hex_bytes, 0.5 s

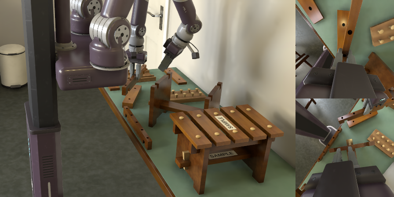R 95 590 1596, -42 89 19, 42 0 91, 23. L -24 719 1799, -1 100 -1, 96 0 -28, 18. Base. Camera 842, 2 42 91, 100 -5 0

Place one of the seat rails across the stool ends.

3C34685DF7ED56C7FAC1F59CB18356800813EB6FFF800800800
